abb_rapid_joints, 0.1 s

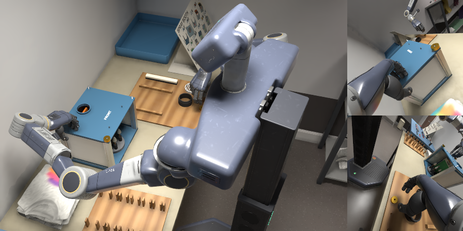R joints 95 78 -114 78 121 -75 -113, 300 -428 884, 0 0 -100, 5 100 0, 37, tips 15 21 124, 24 73 125, 7 73 125, -10 40 66, -21 39 59. L joints 22 71 -61 39 105 -86 -84, 601 103 1006, 0 -22 -98, 7 97 -22, 34, tips 15 -22 124, 21 -71 125, 4 -71 125, -12 -72 121, -27 -73 109. Torso joints 648. Base. Camera -188 720 2055, 34 -61 -72, -87 -48 0
T_ROB_R: MoveAbsJ [94.9,78.4,-113.6,78.4,120.6,-75.5,-112.9], vmax, fine, tool0;
T_ROB_R: g_MoveTo 37.5;
T_ROB_R: Set_thumb [14.7,20.7,124.2];
T_ROB_R: Set_index [23.6,73.2,125.2];
T_ROB_R: Set_middle [6.6,73.1,124.9];
T_ROB_R: Set_ring [-9.8,40.0,65.8];
T_ROB_R: Set_little [-21.1,39.1,59.4];
T_ROB_L: MoveAbsJ [22.4,70.9,-60.8,39.0,105.1,-85.6,-84.4], vmax, fine, tool0;
T_ROB_L: g_MoveTo 34.0;
T_ROB_L: Set_thumb [14.6,-22.2,124.3];
T_ROB_L: Set_index [20.8,-71.3,125.3];
T_ROB_L: Set_middle [4.4,-71.2,125.1];
T_ROB_L: Set_ring [-12.4,-71.7,121.4];
T_ROB_L: Set_little [-27.3,-73.3,109.1];
Set_torso [648.2];
Set_base [0.0,0.0,0.0];

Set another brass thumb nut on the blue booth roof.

T_ROB_R: MoveAbsJ [93.7,76.4,-114.9,75.9,119.6,-74.8,-114.5], vmax, fine, tool0;
T_ROB_R: g_MoveTo 37.6;
T_ROB_R: Set_thumb [14.8,20.5,124.2];
T_ROB_R: Set_ring [-9.9,39.9,65.5];
T_ROB_R: Set_little [-21.1,39.4,59.2];
T_ROB_L: MoveAbsJ [22.0,70.8,-61.3,38.5,104.5,-85.5,-84.5], vmax, fine, tool0;
T_ROB_L: g_MoveTo 35.2;
T_ROB_L: Set_thumb [14.7,-22.1,124.3];
T_ROB_L: Set_index [20.5,-71.1,125.4];
T_ROB_L: Set_middle [3.4,-73.2,127.0];
T_ROB_L: Set_little [-27.2,-73.5,109.1];
Set_torso [646.8];
